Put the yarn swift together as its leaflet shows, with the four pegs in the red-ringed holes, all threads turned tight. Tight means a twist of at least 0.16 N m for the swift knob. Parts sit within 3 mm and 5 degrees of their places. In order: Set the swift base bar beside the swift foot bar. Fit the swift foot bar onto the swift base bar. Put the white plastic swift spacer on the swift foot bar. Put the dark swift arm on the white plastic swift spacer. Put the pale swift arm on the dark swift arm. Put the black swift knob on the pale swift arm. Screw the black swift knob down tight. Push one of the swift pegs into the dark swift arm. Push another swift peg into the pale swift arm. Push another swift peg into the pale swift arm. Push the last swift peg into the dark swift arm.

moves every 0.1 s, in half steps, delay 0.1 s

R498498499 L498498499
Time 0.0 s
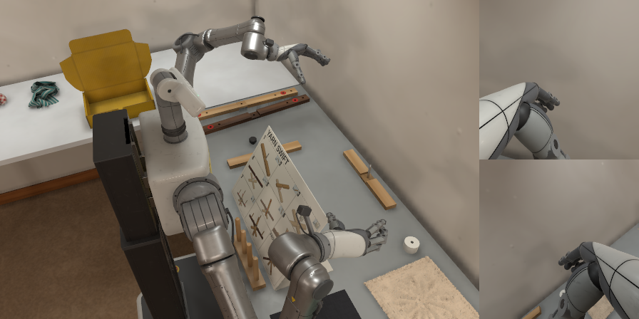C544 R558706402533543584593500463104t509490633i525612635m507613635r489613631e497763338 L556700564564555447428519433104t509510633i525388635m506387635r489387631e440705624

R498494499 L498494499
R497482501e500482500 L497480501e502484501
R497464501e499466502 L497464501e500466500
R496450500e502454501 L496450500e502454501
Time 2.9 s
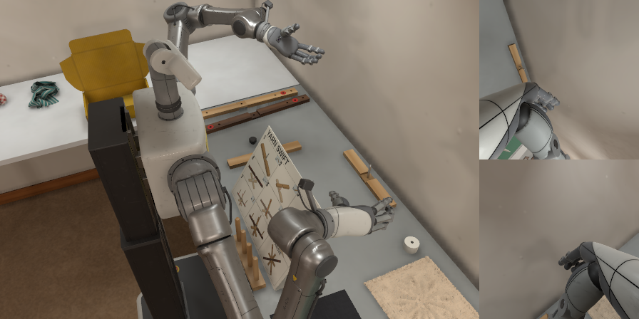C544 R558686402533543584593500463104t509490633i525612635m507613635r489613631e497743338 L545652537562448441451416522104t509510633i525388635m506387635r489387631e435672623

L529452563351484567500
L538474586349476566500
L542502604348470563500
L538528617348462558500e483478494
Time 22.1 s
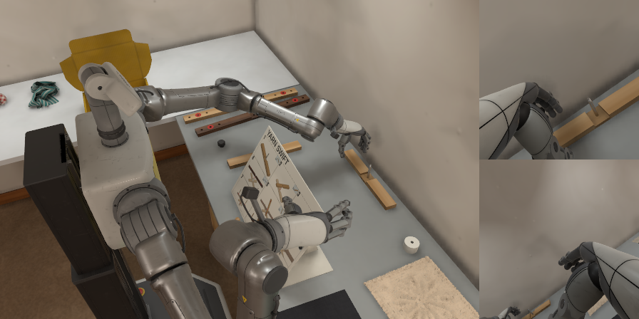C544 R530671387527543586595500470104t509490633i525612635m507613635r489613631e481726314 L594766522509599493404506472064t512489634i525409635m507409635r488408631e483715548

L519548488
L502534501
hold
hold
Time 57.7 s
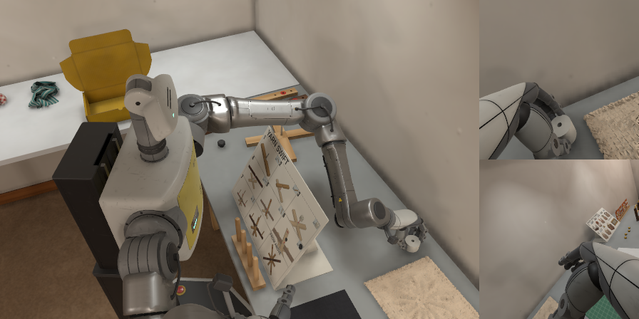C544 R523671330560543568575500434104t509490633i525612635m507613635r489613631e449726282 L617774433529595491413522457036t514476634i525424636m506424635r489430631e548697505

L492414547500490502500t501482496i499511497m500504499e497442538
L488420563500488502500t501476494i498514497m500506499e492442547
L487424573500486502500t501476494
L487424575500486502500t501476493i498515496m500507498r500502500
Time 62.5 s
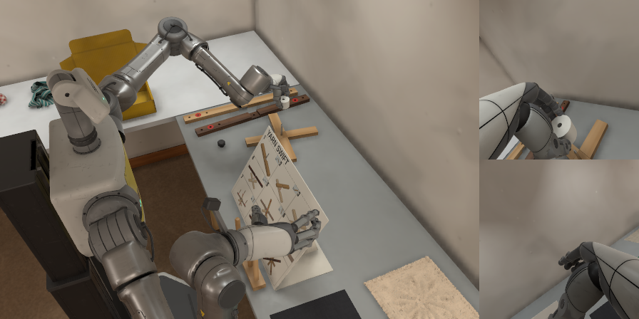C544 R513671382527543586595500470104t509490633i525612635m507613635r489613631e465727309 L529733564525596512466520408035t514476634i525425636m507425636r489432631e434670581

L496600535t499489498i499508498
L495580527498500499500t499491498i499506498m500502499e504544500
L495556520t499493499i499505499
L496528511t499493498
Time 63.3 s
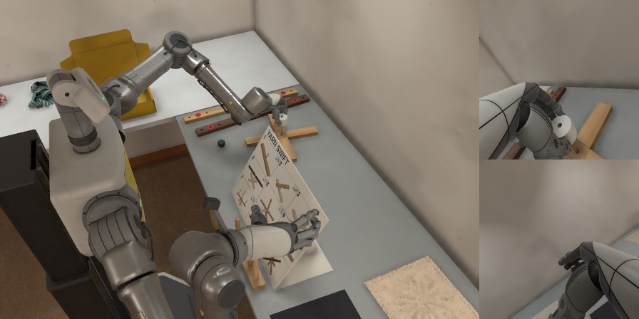C544 R513670382527543586595500470104t509490633i525612635m507613635r489613631e465727309 L529758573524596511466519408036t514477634i525425636m507424635r489432631e434683582

L497500501t500484497
L497506501t500484497
L497510501t500486497
L497510501t499488497i499509498m500504499
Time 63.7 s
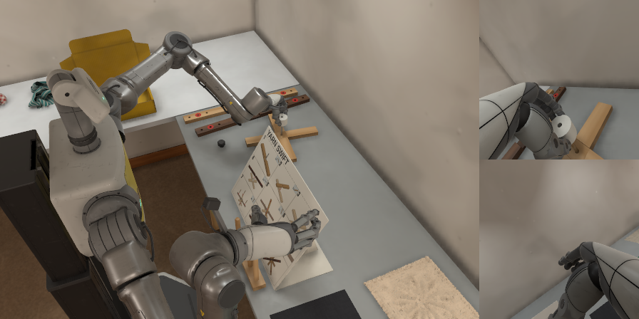C544 R513670382527543586595500470104t509490633i525612635m507613635r489613631e465727309 L529759573524596511466519408035t514476634i525424636m507424636r489432631e434684582

L497510501t499490498i499508498m500503499
L497510501t499491498i499507498
L498508499t499489498
Lt500487497i499508498
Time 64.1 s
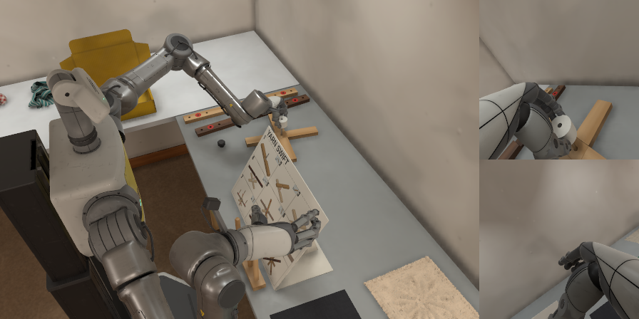C544 R513670382527543586595500470104t509490633i525612635m507613635r489613631e465727309 L529761573524596511466519408036t514477634i525425636m507425635r489432631e434685582

Lt500483496i499510498m500504499
Lt500482496i499511498
Lt500482496
L499506502t500483497
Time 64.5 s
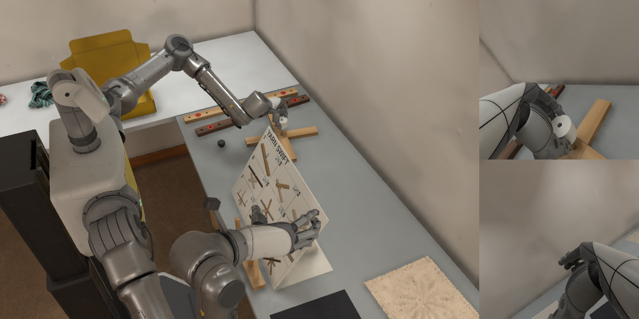C544 R513670382527543586595500470104t509490633i525612635m507613635r489613631e465727309 L529762573524596511466519408035t514476634i525425636m507425635r489432631e434685582

L499518502t500485497i498510498
L496534502499500502500t500486497
L496544502t500488497i498508498m500503499e511520493
L499542502t499489498i499507498m500502499
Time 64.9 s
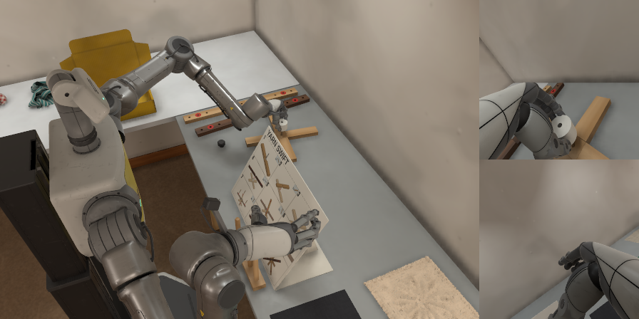C544 R513670382527543586595500470104t509490633i525612635m507613635r489613631e465727309 L529767573523597510466518408035t514477634i525425636m507425635r489432631e435689581

L499532502t499490498
L497520501t500486497i499508498
Lt500482496i499510498m500504499
L497500501t501479495i499512497
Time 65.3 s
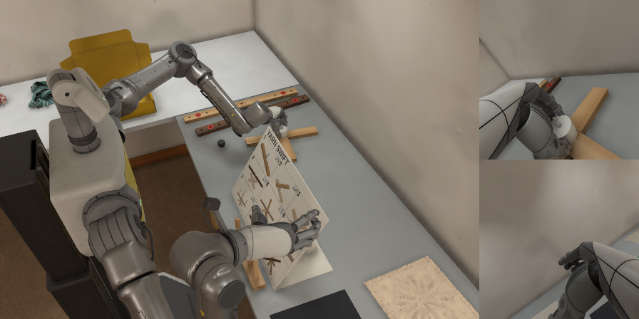C544 R513670382527543586595500470104t509490633i525612635m507613635r489613631e464727309 L529774573523597510466518408036t514477634i525425635m507425635r489432631e436692581

Lt500479495m500505499
Lt500480495
Lt500482496i498511497m500504499
Lt500483496
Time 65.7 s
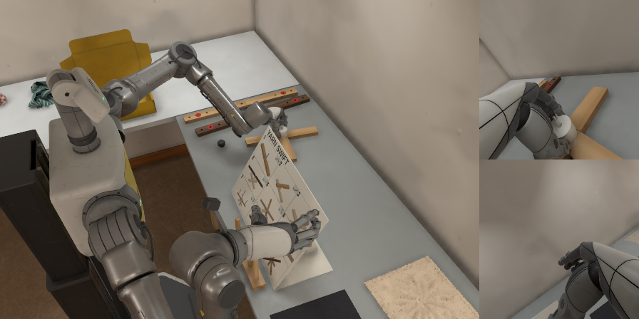C544 R513670382527543586595500470104t509490633i525612635m507613635r489613631e464727309 L529774573523597510466518408035t514476634i525425635m507425635r489432631e436692581

L496498502t500484497i499510498
Lt500484497
Lt500483497
Lt500484497m500503499
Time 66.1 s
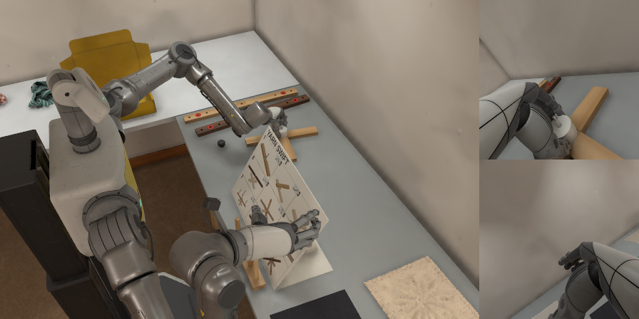C544 R513670382527543586595500470104t509490633i525612635m507613635r489613631e464727309 L529774573523597510466518408035t514477634i525425636m507425635r489432631e436692581

Lt500486497i499509498
Lt500491499i499506499m500502500
L499500502t500498500i500501500m500501500
L499502502t500501500i500499500m500499500
Lr500499500
L497496501i500499500m500499500r500498500
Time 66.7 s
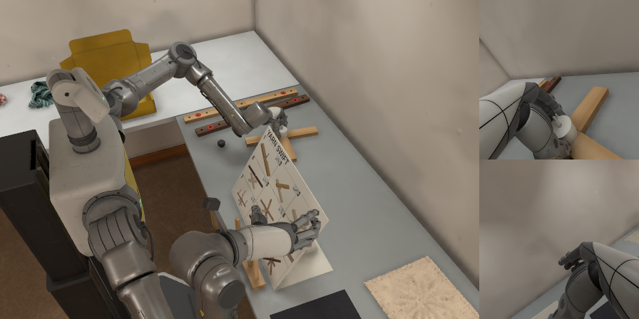C544 R513670382527543586595500470104t509490633i525612635m507613635r489613631e464727309 L529774573523597510466518408039t514479634i525424636m507424636r489431631e436692581

L497482501t500500499i500499500m500498500r500498500
L497462501t500503500i500496500m500496500r500496500
L497434501t499506500i500492500m500493500r500490500
L495420501498496499500t499509500i500490500m500491500r500487500e490454506
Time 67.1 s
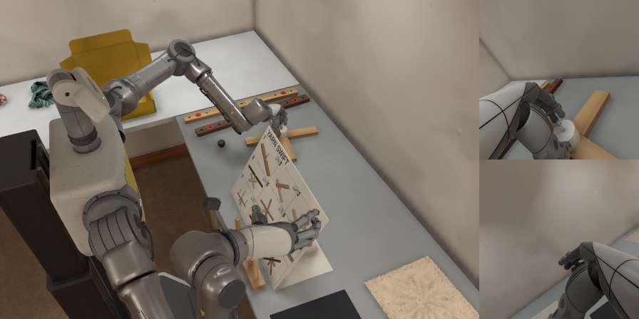C544 R513670382527543586595500470104t509490633i525612635m507613635r489613631e464727309 L529766573523597510466518408046t513482634i525419636m507420636r489426631e435688582

L480436509499486497500t499509500i500490500m500489500r500486500e489462507
L468466518499478495500t499505500r500488500e486480508
L459498527497472493500r500492500
L453524532497468493500
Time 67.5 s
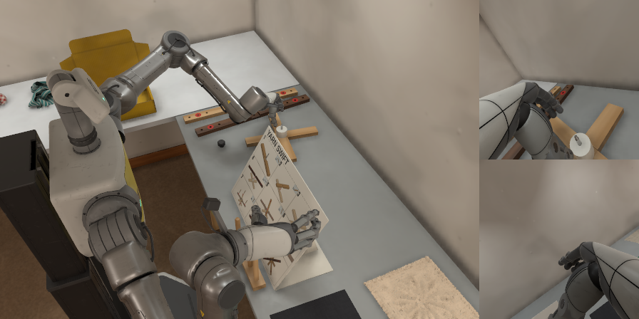C544 R513670382527542586595500470104t509490633i525612635m507613635r489613631e465726309 L524757576525596512478518404064t512490634i525410636m507409636r489411631e432683583

L448532541497466498500
L444532551495464501500
L442530559492466505500e481506512
L439530564490466508500e479502508
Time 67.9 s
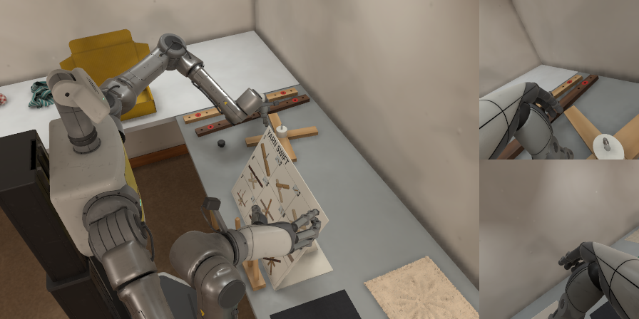C544 R513670382527543586595500470104t509490633i525612635m507613635r489613631e465727309 L512765587522596515506514401064t512490634i525409636m507409636r489408631e426686586

L437528567489466510500e478502510
L438528566489468510500e479504511
L439528564489468510500
L445524558492472509500
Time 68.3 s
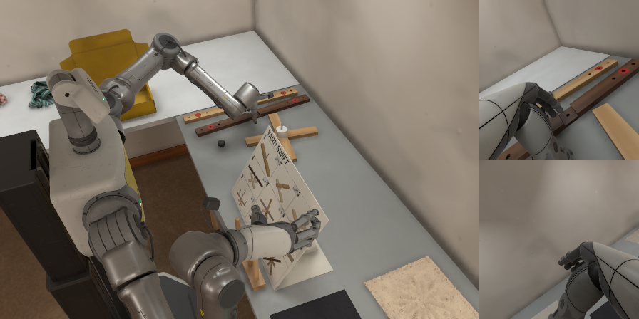C544 R513670382527543586595500470104t509490633i525612635m507613635r489613631e465727309 L498772601512599511529507405064t512490634i525409636m507409636r489408631e421687589

L458518543494478506500
L475510527497486505500
L488502512
L496500502
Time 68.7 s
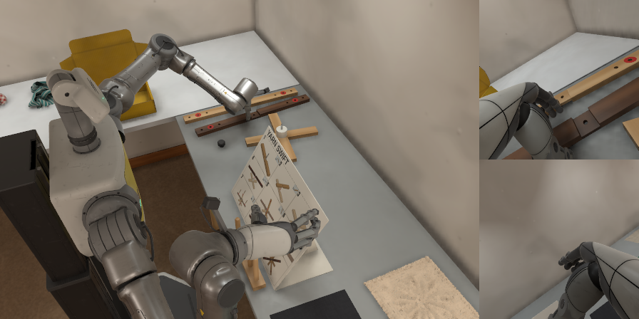C544 R513670382527543586595500470104t509490633i525612635m507613635r489613631e465727309 L492775608507599509539505408064t512490634i525409636m507409636r489408631e419688589

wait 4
L498498499
hold
L498498499
L498498499
hold
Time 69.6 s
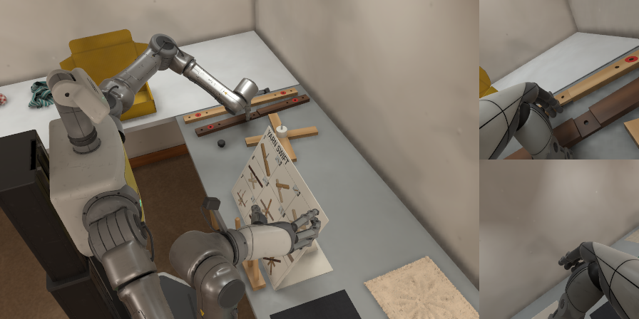C544 R513670382527543586595500470104t509490633i525612635m507613635r489613631e465727309 L492775607507599509539505408064t512490634i525409636m507409636r489408631e419688589

Lt500499500m500501500r500501500
L498508499t501496500i499503500m500504500r500504500
L497520501499500497500t501495500i499504500m500505500r500505500
L497526501t501495500m500505500r500505500
L497522501t501496500i500504500m500506500r500505500
L498512499t501496500i500505500m500506500r500505500
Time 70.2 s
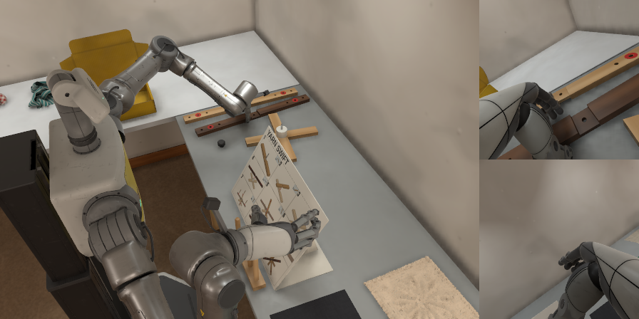C544 R513670382527543586595500470104t509490633i525612635m507613635r489613631e465727309 L492779607508599509539505408054t513484634i524413636m507414636r489414631e419691589

Lt501496500i500505500m500506500r500505500
Lt501496500i500506500m500506500r500505500
Lt501496500i500506500m500506500r500505500
Lt501496500i500507499m500506499r500505500
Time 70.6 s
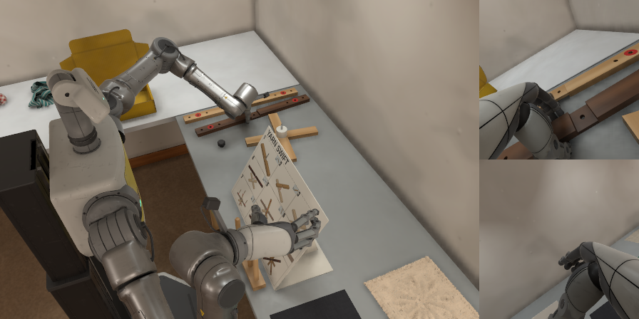C544 R513670382527543586595500470104t509490633i525612635m507613635r489613631e465727309 L492780607508599509539505408042t514480634i525420636m507422636r489420631e419691589

Lt501496500i500507499m500500499r500505500
Lt500501500i500506500r500505500
Lt501489498i500506499m500504499
Lt503471492i499514496m499510498r500504499
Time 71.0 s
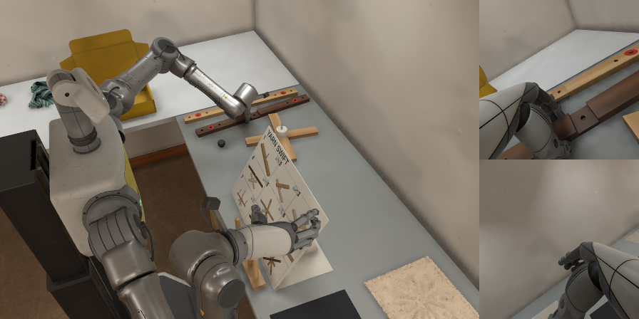C544 R513670382527543586595500470104t509490633i525612635m507613635r489613631e465727309 L492780608508599509539505408038t514479634i525425636m507423635r489425631e419691589

L500498500t505457484i498521492m499514496r500506498
Lt505457483i498522492
L497496501t505456483i498524492m500513496
L497494501t505457483
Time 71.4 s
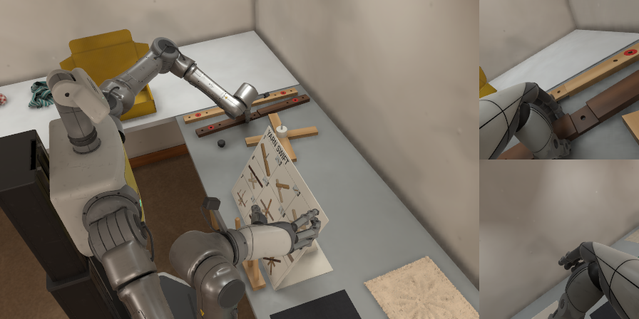C544 R513670382527543586595500470104t509490633i525612635m507613635r489613631e465727309 L492780607508599509539505408034t514476634i525426635m506426635r489426631e419691589

Lt505457483
L498482499t505457483
L498466499t505457483e502480501
L501442498500504500500t505457483e493466503
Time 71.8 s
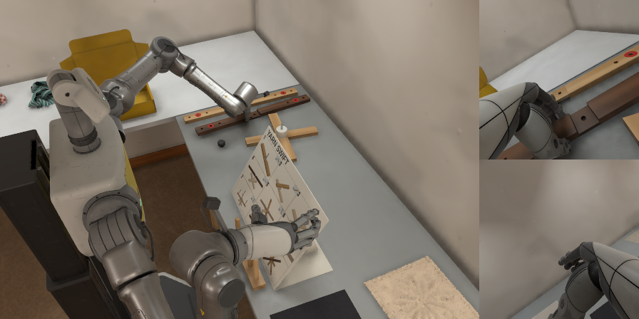C544 R513670382527543586595500470104t509490633i525612635m507613635r489613631e465727309 L492777608508599509539505408034t514476634i526427635m507426635r489426631e419689589

L505418496500512500500t505457483e489456503
L510420492499522502500t505457482
L515440490499530502500t505457482
L519460488497536501500t505457482
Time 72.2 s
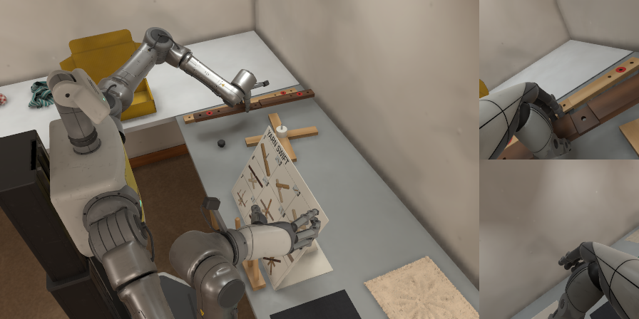C544 R513670382527543586595500470104t509490633i525612635m507613635r489613631e465726308 L494762606508599507525505403034t514476634i526426636m507426635r489426631e415680591

L522470487497538501500t505457483m499514495
L521474489500538500500t505457483i496524491
L520474486500538500500t505457483
L520474486498538499500t505457483
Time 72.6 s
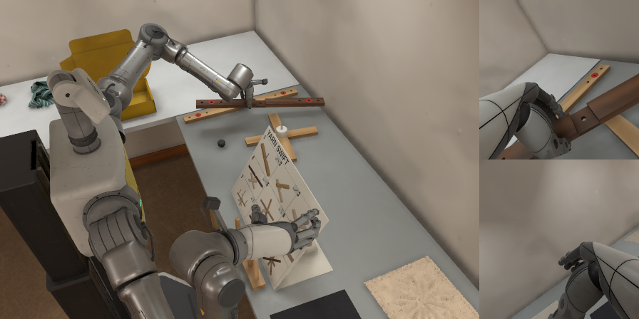C544 R513670382527543586595500470104t509490633i525612635m507613635r489613631e465727308 L499757603508600504497504400034t514476634i524426636m506426635r489426631e411677591

L519474488498538499500t505457483e487482502
L520474486497538501500t505457483r500505499
L520474486497538501500t505457483
L521476489498538499500t505457483
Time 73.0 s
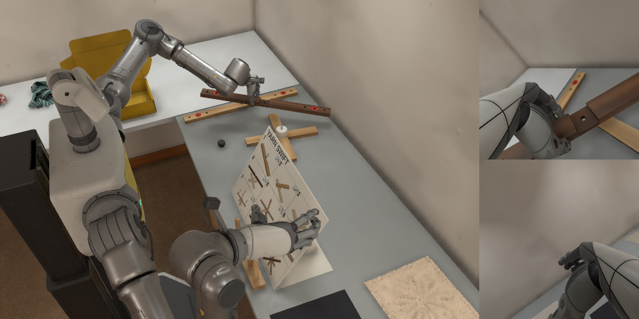C544 R513670382527543586595500470104t509490633i525612635m507613635r489613631e465727309 L504753601507600500472502404034t514476634i524426636m506426635r489426631e409674592

L521474489498538499500t505457483
L519474488498538499500t505457483
L520472486498538499500t504457483
L522472487497538501500t504457483
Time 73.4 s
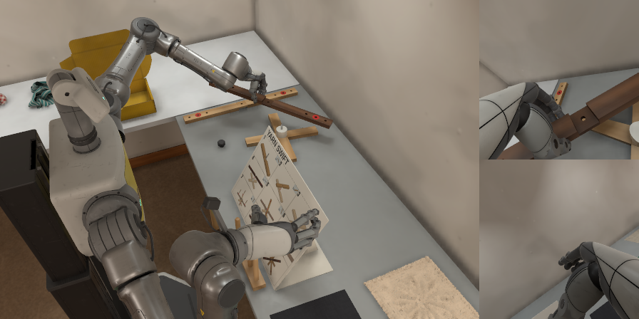C544 R513670382527543586595500470104t509490633i525612635m507613635r489613631e465727309 L508748598506600498446501416034t514476634i524426636m506426635r489426631e406673592

L522474487497538501500t504457483
L520476486497538501500t504457483e499484497
L519474488498536499500t504457483
L521474489498536499500t504457483
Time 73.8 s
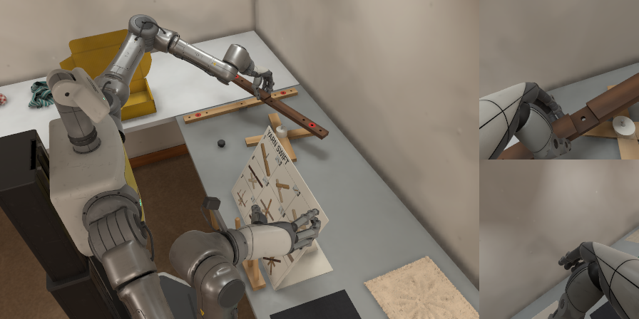C544 R513670382527543586595500470104t509490633i525612635m507613635r489613631e465727309 L514743595503600495422499437034t514476634i524426636m506426635r489426631e405669592

L520476486497538501500t504457483
L520482486496538500500t504457483
L522488487497538498500t504457483
L522494487497538498500t504457483
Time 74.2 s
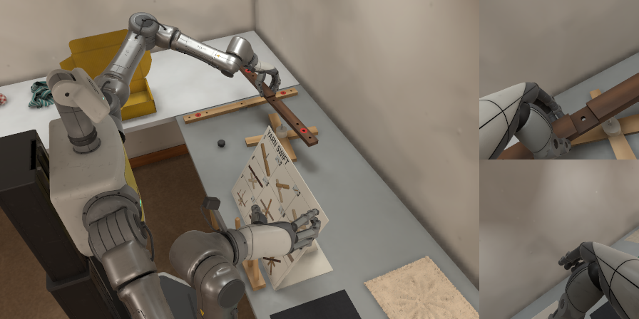C544 R513670382527543586595500470104t509490633i525612635m507613635r489613631e465727309 L519740592501600492408498462034t514476634i524426636m506426635r489426631e407668591

L520500486497538498500t504457483
L520508486497536498500t504457483
L520514486497536498500t503457483
L520520486497538498500t503457483e537516492
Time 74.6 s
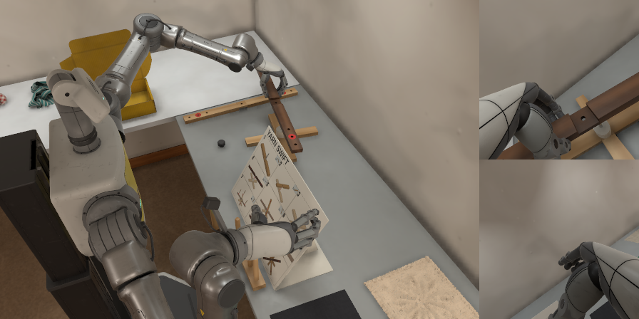C544 R513670382527543586595500470104t509490633i525612635m507613635r489613631e465727309 L523742589500599490401498489034t514476634i524426636m506426635r489426631e412669590

L520524486496538495500t503457483e542522492
L520528486496538495500t503457483e539538493
L519530488495538497500t503457483e543548491
L519532488495538497500t503457483
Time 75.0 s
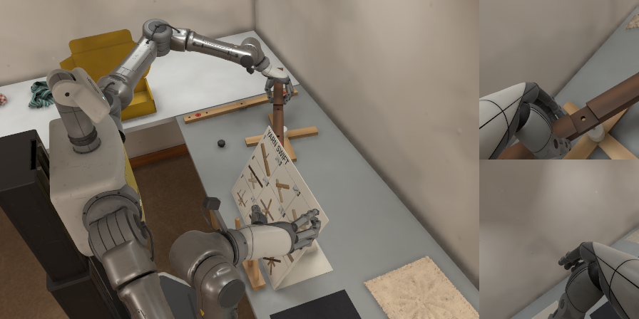C544 R513670382527543586595500470104t509490633i525612635m507613635r489613631e465727309 L528748586499599487402501517034t514476634i524426636m506426635r489426631e420676588

L522530487495538497500t503457483
L522530487497538498500t503457483
L520530486497538498500t503457483
L517528487495534497500t503457483
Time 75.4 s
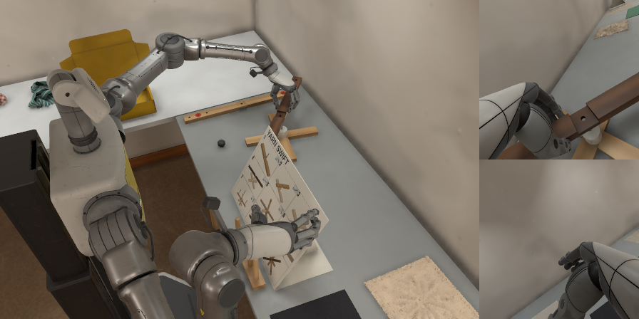C544 R513670382527543586595500470104t509490633i525612635m507613635r489613631e465726309 L533755584497599485409503541034t514476634i524426636m506426635r489426631e428685586

L513522489497528498500t503457483
L507512492498516499500t502457483
L499502497500506500500t502457483
Lt502457483
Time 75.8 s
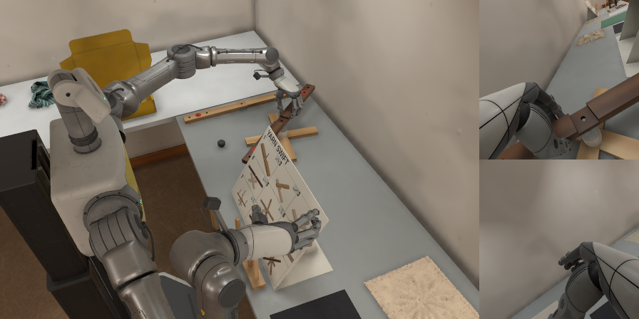C544 R513671382527543586595500470104t509490633i525612635m507613635r489613631e465727309 L536759582496599484418506556034t514476634i524426636m506426635r489426631e438693580

L497496501t502457483
Lt502457483
Lt502457483
L498498499497502501500t502457483
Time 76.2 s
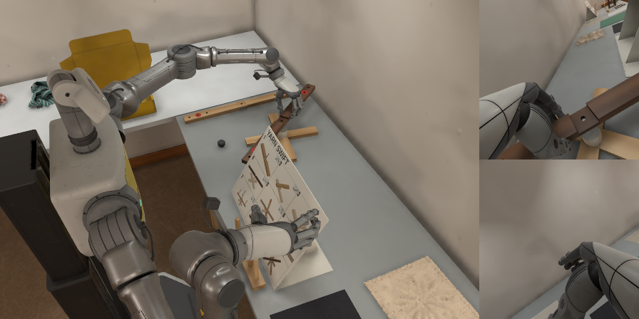C544 R513670382527543586595500470104t509490633i525612635m507613635r489613631e465727309 L536759582496599484417505556034t514476634i524426636m506426635r489426631e438693580

L501498498496506502500t502457483
L501502498496506502500t502457483
L499506497t502457483
L496508500t502457483
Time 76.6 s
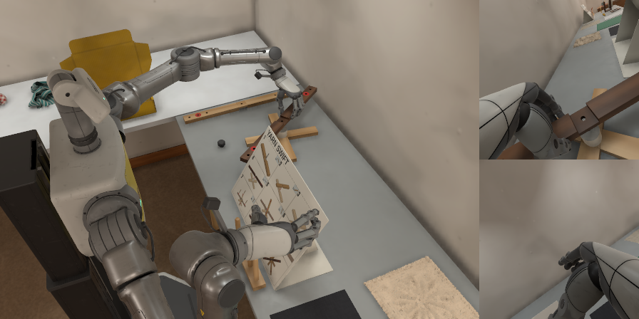C544 R513671382527543586595500470104t509490633i525612635m507613635r489613631e465727309 L536761582494598482419506559034t514476634i524426636m506426635r489426631e442695577

L496506500t501457483
L498506499t501457483
L498508499t501457483
L498506499t501457483
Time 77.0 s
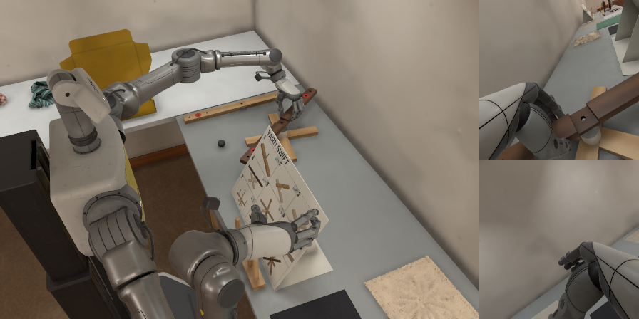C544 R513670382527543586595500470104t509490633i525612635m507613635r489613631e465727309 L536763582494598482419506559034t514476634i524426636m506426635r489426631e442696577

Lt501457483
Lt501457483
Lt501457483
Lt501457483
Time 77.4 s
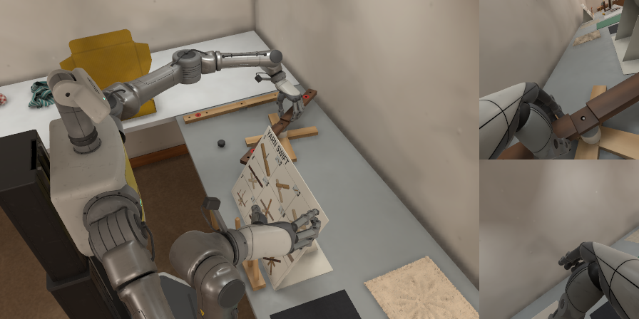C544 R513670382527543586595500470104t509490633i525612635m507613635r489613631e465727309 L536764582494598482419506559034t514476634i524426636m506426635r489426631e442696576

Lt501457483
Lt501457483
L494496499t501457483
Lt500457483
Lt500457483
Lt500457483
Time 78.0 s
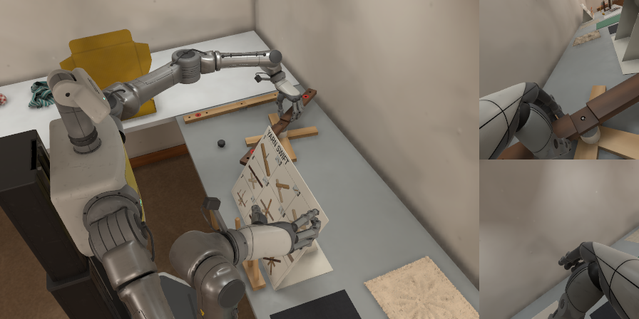C544 R513670382527543586595500470104t509490633i525612635m507613635r489613631e465727309 L536764582494598482419506559034t514476634i524426636m506426635r489426631e442696577

Lt500457483
L497498498t500457483
L497506498t500458483
L497512501t500458483
L497516501t500457483
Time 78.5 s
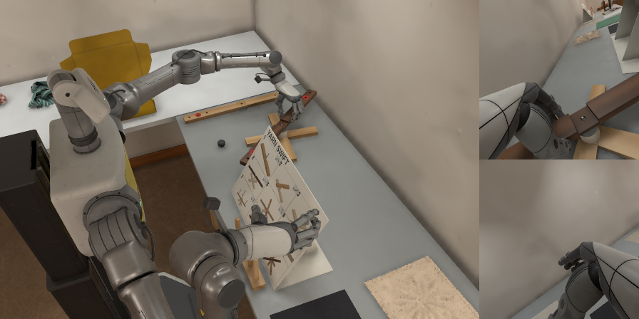C544 R513670382527543586595500470104t509490633i525612635m507613635r489613631e465727309 L536765582494598482419506559034t514476634i524426636m506426635r489426631e442697576

L497514498t500457483
L497508498t500458483
Lt500458483
Lt500458483
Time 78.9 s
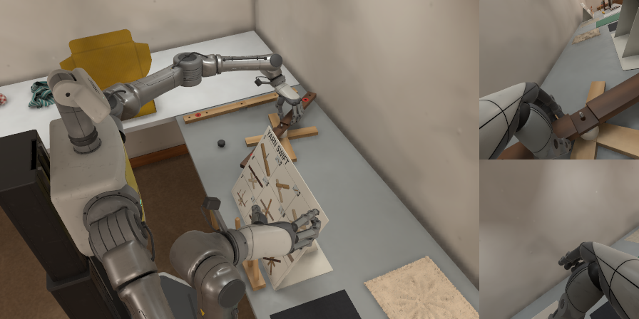C544 R513670382527543586595500470104t509490633i525612635m507613635r489613631e465727309 L536768582494598482419506559034t514476634i524426636m506426635r489426631e443699576

Lt499457483i499524492
Lt499471491i499516495m500510496r500503499
L497498498t499493499i499504499m500502499r500501500
Lt500501500i499500500m500499500r500499500
Li500499500
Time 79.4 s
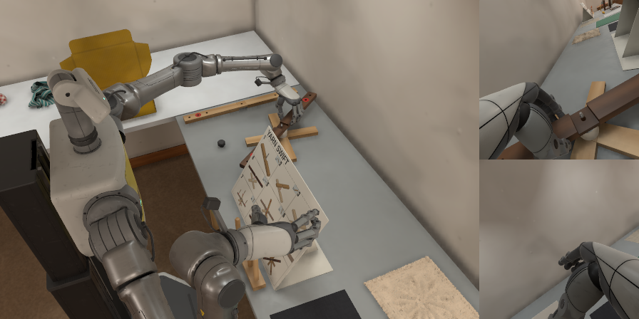C544 R513670382527543586595500470104t509490633i525612635m507613635r489613631e465727309 L536768582494598482419506559035t514477634i524426636m506426635r489426631e443699576

L497494501i500499500m500499500r500499500
L497480501t500500499i500499500m500499500r500499500e505484496
L496458500501498498500t500503499i500497500m500496500r500496500
L491438504502490497500t499505499i500493499m500493500r500493500
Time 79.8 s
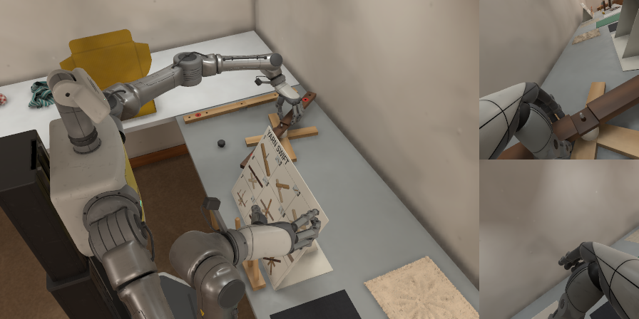C544 R513670382527543586595500470104t509490633i525612635m507613635r489613631e465727309 L536765582494598482419506559039t514479634i524424636m506424635r489424631e441696577

L482434510504482498500t499506500i500491499m500491500r500490500
L474458517503474495500t499507501i501490500m500490500r500489500
L467486520505468491500t499507500i501491500m500490500r500490500
L466504522506464490500t499504500m500494500r500494500e428470534
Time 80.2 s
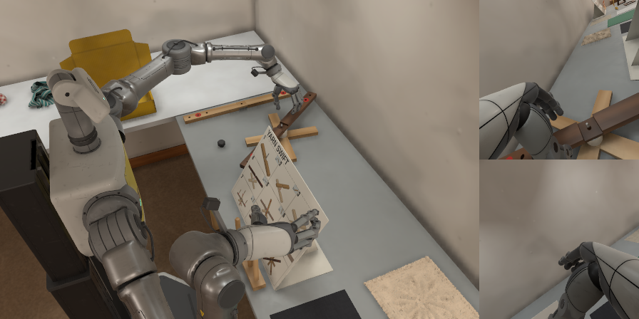C544 R513670382527542586595500470104t509490633i525612635m507613635r489613631e464727309 L532755585500599485411507546058t512487634i525412635m506412635r489412631e427687586

L466508522506462490500i500498500m500498500r500498500e438462526
L466510522505462491500
L467508520505464491500
L471508518505468491500
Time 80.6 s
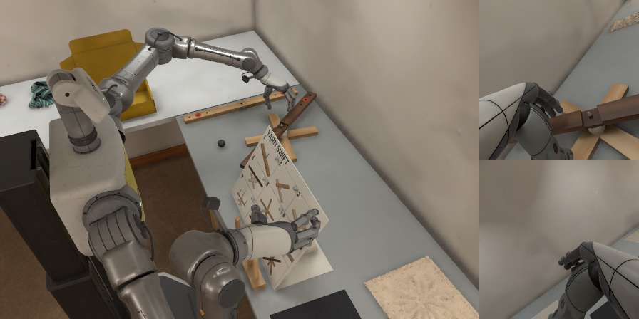C544 R513670382527543586595500470104t509490633i525612635m507613635r489613631e465727309 L526757590509599491403511520065t512490634i525409635m506408635r489408631e415678590

L475506515505472491500
L475508511503472490500e455520513
L472510511503470490500e438562519
L468512518505466491500
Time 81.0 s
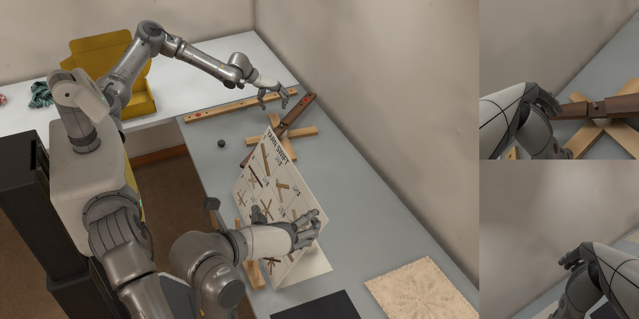C544 R513671382527543586595500470104t509490633i525612635m507613635r489613631e465727309 L521759593516599497401516499065t512490634i525409635m506409635r489408631e405681593

L468510523505464491500
L470510524504462489500
L470510524503462490500
L470510524505460491500
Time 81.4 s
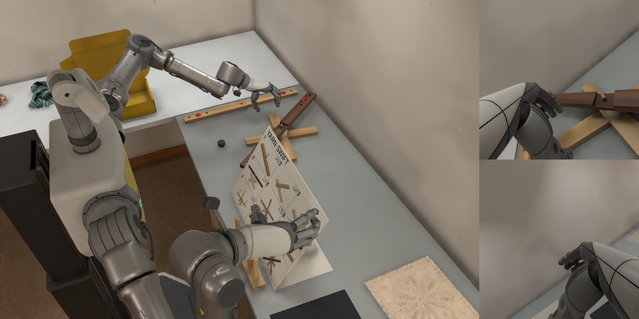C544 R513670382527543586595500470104t509490633i525612635m507613635r489613631e465727309 L516761597522598504405522477065t512490634i525409635m506409635r489408631e396690595

L469510526504460493500
L467512525501462494500
L469512526500462496500
L470512524499460497500
